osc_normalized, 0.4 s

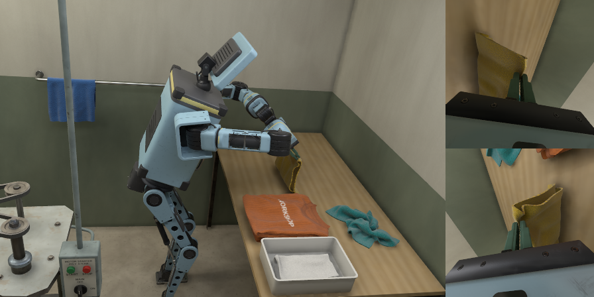R 570 -70 1006, 70 4 -71, -71 -4 -70, 4. L 568 111 1006, 71 0 -71, 71 1 71, 5. Base. Camera -158 -1782 1981, 18 86 -47, 98 -14 11

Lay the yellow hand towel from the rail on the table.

[-0.089, -0.005, -0.079, 0.000, 0.000, 0.000, 1.00, -0.091, -0.005, -0.081, 0.000, 0.000, 0.000, 1.00, 0.000, 0.000, 0.000]
